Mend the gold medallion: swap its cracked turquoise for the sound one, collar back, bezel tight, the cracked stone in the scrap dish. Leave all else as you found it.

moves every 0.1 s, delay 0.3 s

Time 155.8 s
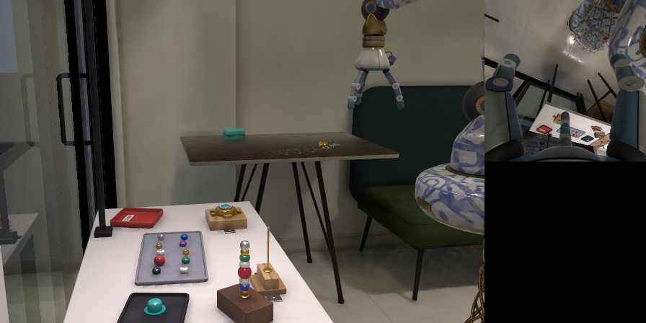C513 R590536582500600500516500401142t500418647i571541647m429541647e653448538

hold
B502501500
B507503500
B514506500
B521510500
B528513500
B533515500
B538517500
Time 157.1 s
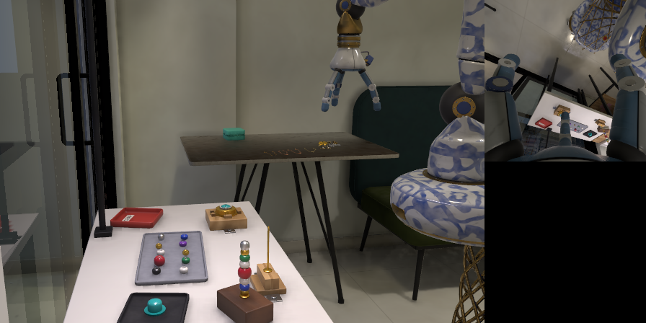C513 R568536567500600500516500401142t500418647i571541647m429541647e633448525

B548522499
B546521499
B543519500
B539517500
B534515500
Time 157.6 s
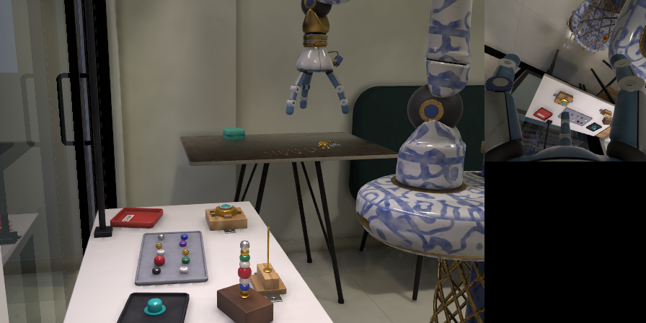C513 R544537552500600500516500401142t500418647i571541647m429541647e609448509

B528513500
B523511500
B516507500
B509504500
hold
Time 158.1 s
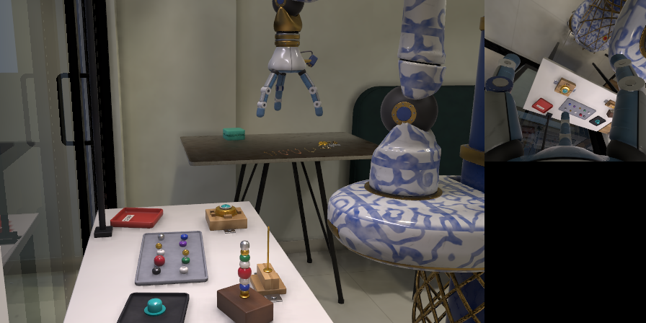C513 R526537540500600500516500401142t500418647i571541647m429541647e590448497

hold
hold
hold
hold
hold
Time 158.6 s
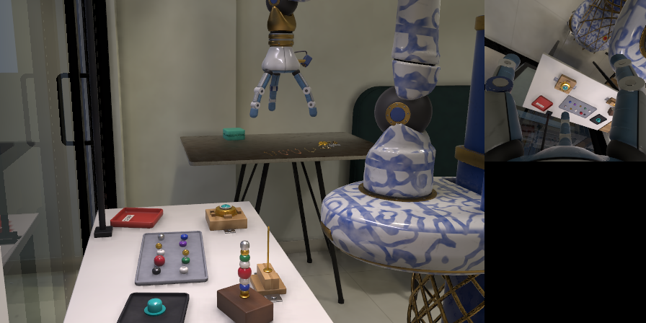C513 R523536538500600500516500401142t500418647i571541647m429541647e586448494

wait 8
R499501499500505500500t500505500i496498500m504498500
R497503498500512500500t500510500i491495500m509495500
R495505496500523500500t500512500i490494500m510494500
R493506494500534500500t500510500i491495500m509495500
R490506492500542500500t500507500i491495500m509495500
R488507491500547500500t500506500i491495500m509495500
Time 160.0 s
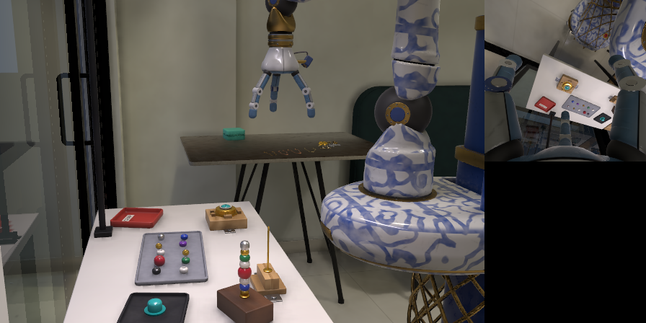C513 R523537538500600500508500400138t500423647i567539647m433539647e586448494

R487509489500549500500t500505500i491495500m509495500
R485511488500549501500t500506500i491495500m509495500
R484511487500549501500t500507500i491495500m509495500
R485511487500549500500t500508500i491494500m509494500
R485512487500549500500t500508499i490494499m510494499
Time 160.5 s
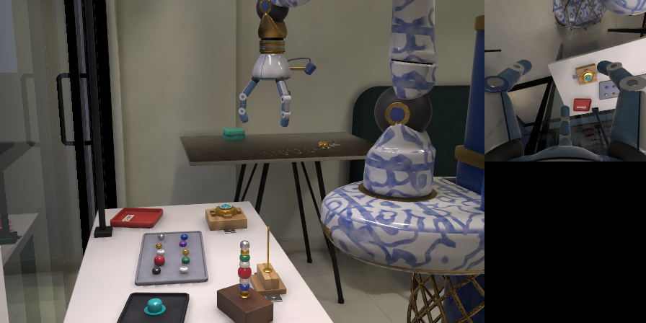C513 R517541533501600500435500424108t500436647i553531647m447531647e582447495

R485512487500549501500t500508500i490494496m510494496
R485513488500549501500t500508500i490494492m510494492
R485513488499549501500t500508500i492495491m509495491
R485514489499549501500t500510496i496498494m504498494
R486514489500549501500t500512491i497498494m503498494
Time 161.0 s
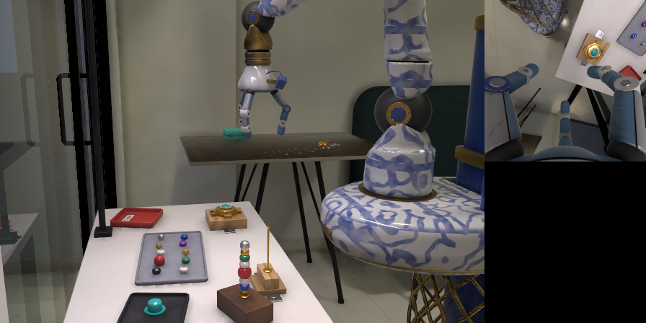C513 R509548527500600500400500505079t500447646i539522646m461522646e575448498

R487515489500549500500t500512488
R488516489500550500500t500510497i493496497m507496497
R488517490500549501500t500499501i499500499m501500499
R489517490500549501500t500500499
R490518491500549501500t500503497i496498498m504498498
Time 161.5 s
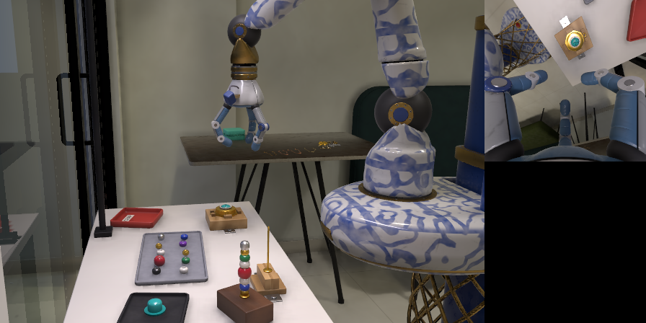C513 R501555520500600500443500582054t500463639i530517635m470517635e567449500

R490519492500549501500t500510496i488493494m512493494
R491520492500549500500t500500498i501501500m498501500
R492520493500549500500i505503502m495503502e482507501
R493520495500549501500t500495499
R495520496500549501500
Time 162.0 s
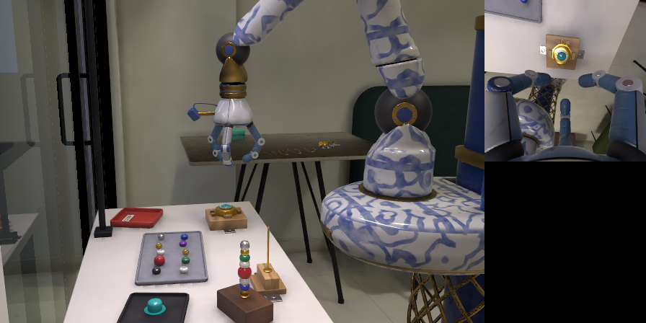C513 R495565515500600500532500595042t500469636i524514633m476514633e557452501

R497519496500549500500
R498516498501548500500
R499513499501544501500
R499511499500539501500e488505483
R499508500500528500500e489505481
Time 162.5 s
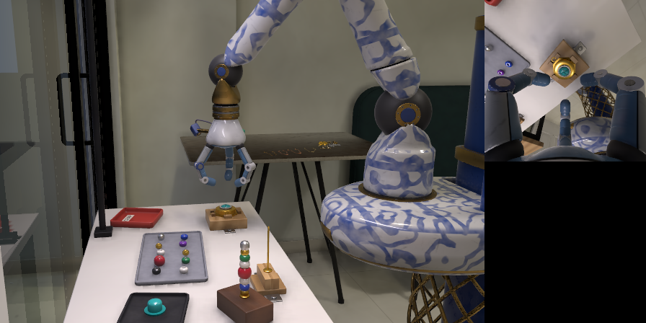C513 R492576512500600500595500532050t500467634i529517634m471517634e547456500

R499505500500517500500e493504484
R500502500500508500500e497502491
hold
R500500500
hold
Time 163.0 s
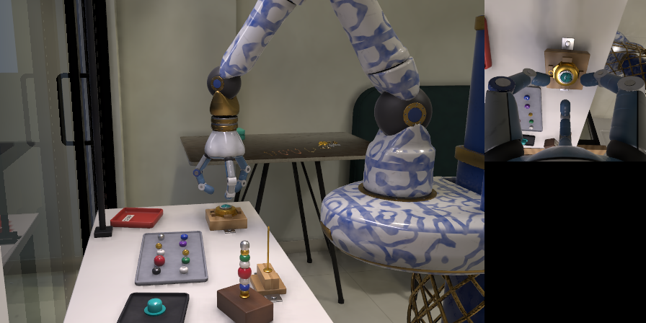C513 R491582512500600500596500471051t500467634i529517634m471517634e541458492

R501501500
R501507500e495503496
R502514500e490507493
R501518500e487509493
R501518501e486510493
R500515501e488508494
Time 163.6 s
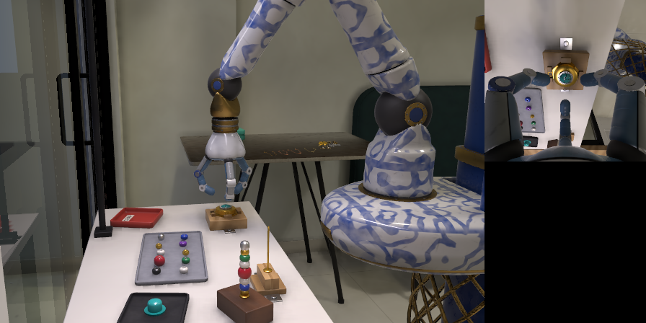C513 R492583512500600500595500469051t500467634i529517634m471517634e540459491

R500511500e491506496
R501506500
hold
hold
Rt500506499i496497498m504497499
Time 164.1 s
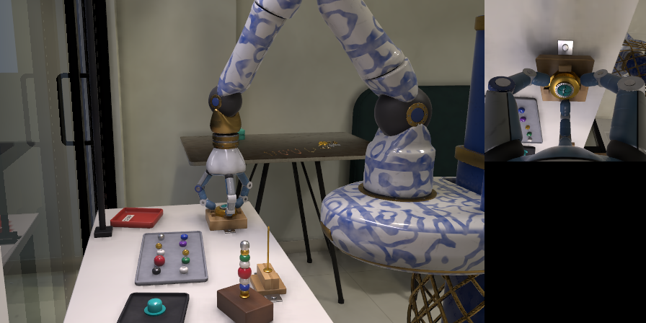C513 R492592512500600500595500469051t500467634i529517634m471517634e534464487

hold
R500502500
Rt500497500i496498499m502499500
Ri495498500m500501500
Rt500497501i499500500m501500500
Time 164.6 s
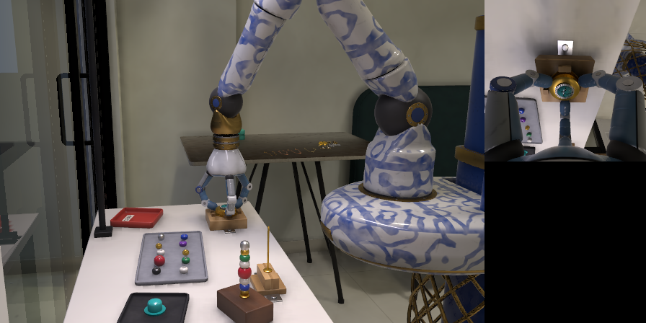C513 R492592512500600500595500469043t500471633i526515633m474515632e533464488

Rt500506498i492495495m509495496
Rt500513495i483490489m518490490
Rt500517492i478487483m523487484
Ri479489486m521488486
R500500500500497500500
R500498500500492500500e501500497
R500498500500484500500
R500498500500475500500m522488485
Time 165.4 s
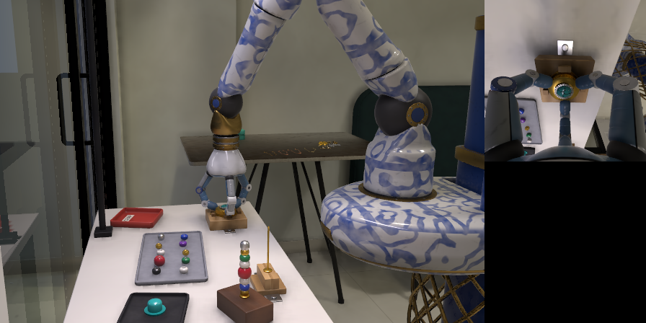C513 R492592512500600500595500469039t500471632i523512631m476514631e533464487

R500499499500465500500
R500499499500454500500i482487487m524491485
R500499499500448499500
R500499500500446499500
R500500500500446500500
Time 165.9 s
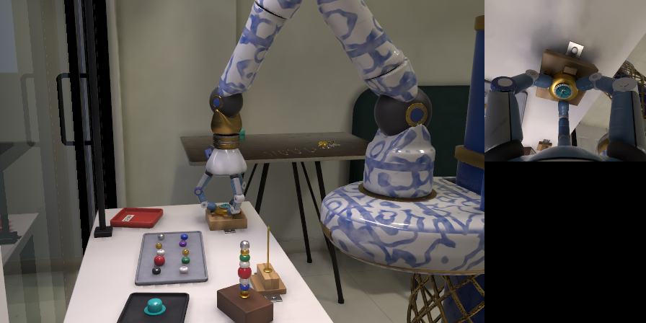C513 R492592513500600500600500505039t500471633i521514631m474512632e534463489

R500500500500446500500t500516491i480488485
R500500500500447500500
R500500500500447500500
R500500500500447499500
R500500500500447499500
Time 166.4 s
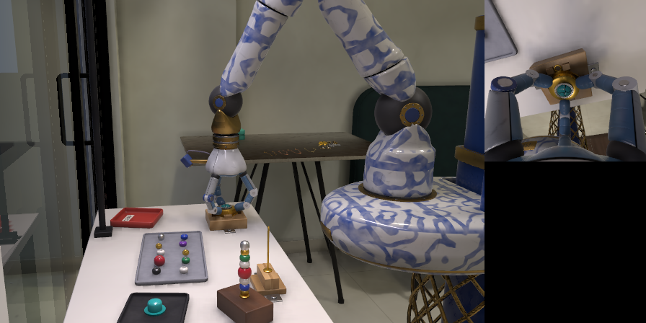C513 R492592512500600500550500587039t500471633i523513632m476513632e536462497

R500500500499447499500
R500500500499447500500
R500500500500447500500
R500500500500447500500e503501518
R500500500500447499500
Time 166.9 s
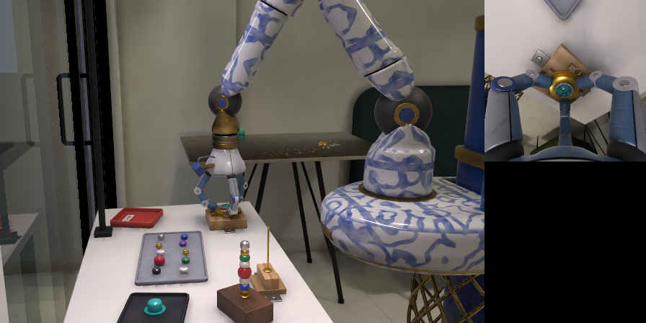C513 R491592512500600500446500584039t500471633i523513632m476513632e537462506

R501500501500448499500
R501500500500448500500
R501500500500447500500
R500501500500447500500
R500501500500447499500
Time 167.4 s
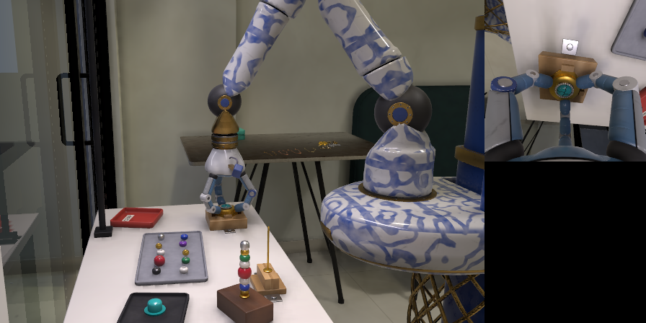C513 R491591512500600500400500510039t500471633i523513632m476513632e538462513

R501501500500447499500
R501500501500447500500
R501500501499447500500e504506521
R501501501500447500500
R500501501500447500500
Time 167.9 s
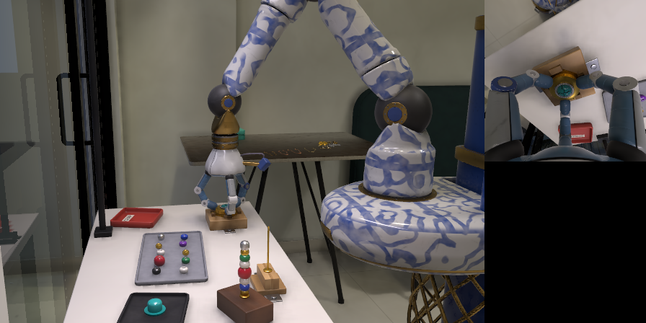C513 R491591512500600500438500422039t500471632i523513632m476514632e540464521

R501501500500447499500
R500501501500447499500e504510521
R500501501500447500500
R501501501499447500500
R501501501499447500500
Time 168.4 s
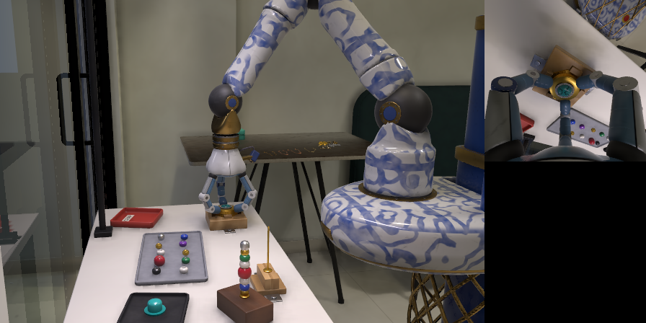C513 R492591512500600500532500405039t500471632i523513632m476514632e542467530

R500501500500453500500
R500501500500464500500
R500501500500477500500
hold
hold
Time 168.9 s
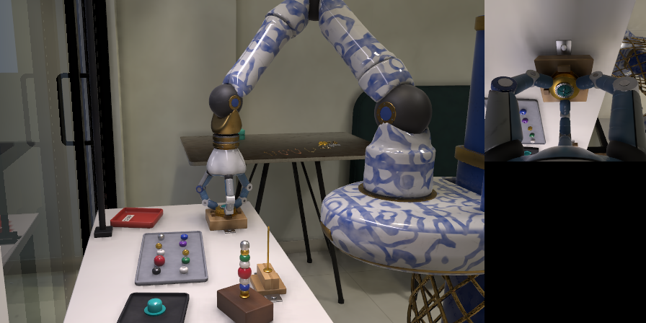C513 R492591512500600500596500473039t500471632i523513632m476514632e544473540

R500501500499500499500
hold
hold
R501501500500501500500
hold
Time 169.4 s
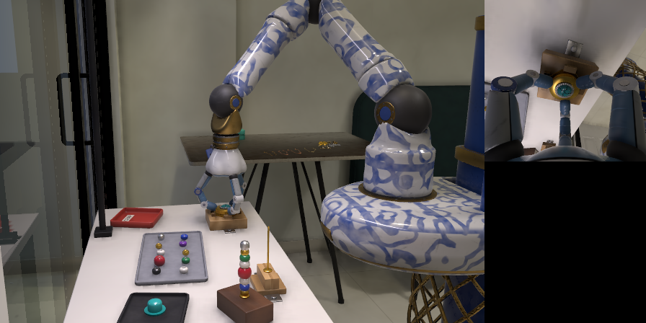C513 R492591512500600500600500494039t500471632i523513632m476514632e544474543

Ri480487486
Rt500508496i489493494m512494493
Rt500501500i499500500m501500500
Rt500499500i501500500m499500500
Rt500498500i501501500m499501500
Rt500498500i502501500m498501500
Rt500497500i502502500m498501500
Rt500496501i505503502m496503502
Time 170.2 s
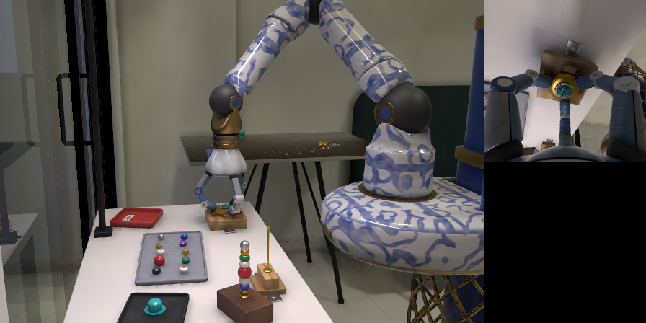C513 R492591512500600500600500494042t500470633i524514632m475514632e544474543

Rt500497502m497502502
hold
Rm498502502
R499500500500504500500m498502502e499501501
R499498499500511500500m497502502e500498498
R499497499500524500500t500499501m497501502
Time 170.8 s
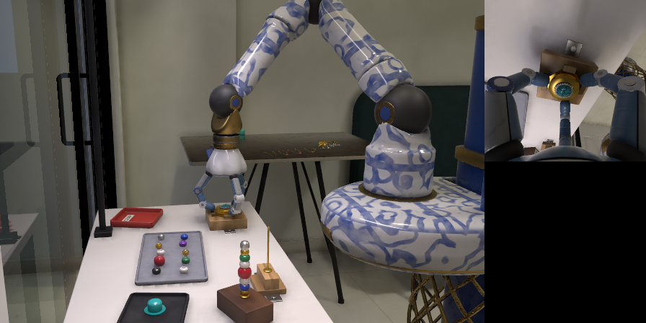C513 R492591512500600500600500493050t500466634i529517634m472516633e544474543

R500497499501540500500t500501500
R500498499500550500500m500499500
R500499500500553500500m501499499
R500499500500553500500
R499499500500553500500
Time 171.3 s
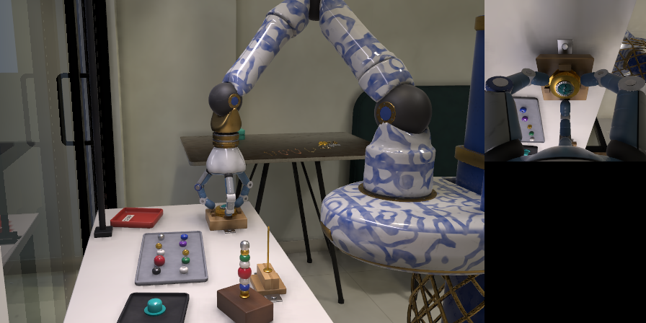C513 R492590512500600500591500458053t500465635i529517634m470518635e544472539

R499500500500553500500e497493484
R500500500500553500500
R500499500500553500500
R500499500500553500500
R499500501500553500500
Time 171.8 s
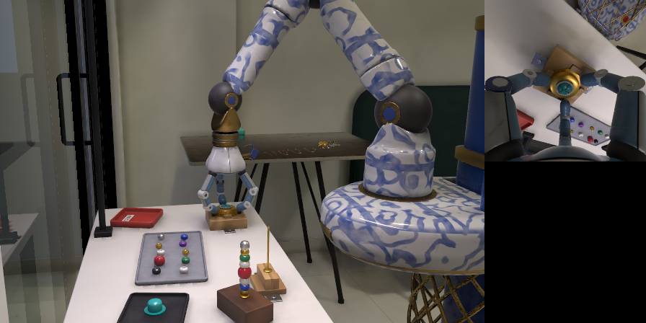C513 R492590512500600500514500401052t500466635i529517634m470517635e542466529

R499500500500553500500
R499499500501553500500
R500500500500553500500
R500500501500553500500e498497488
R500499501500553500500
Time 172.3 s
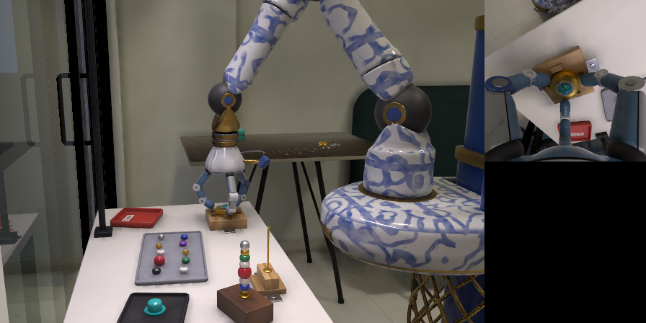C513 R491590512500600499424500435052t500466635i529517634m470517635e541463519

R500499500500553500500
R501500500500553500500
R501500501501552500500
R500500501501553500500
R500500500500553501500
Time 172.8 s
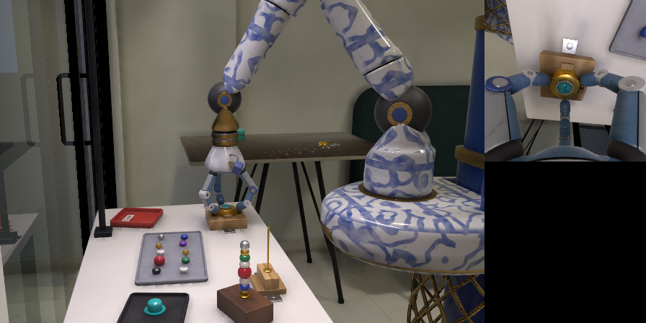C513 R491590512500600500404500529052t500466635i529517634m470517635e539462511

R500500500500553501500
R501499500500553500500
R501499500500553500500e498500488
R500500500500553500500
R501500500500553500500
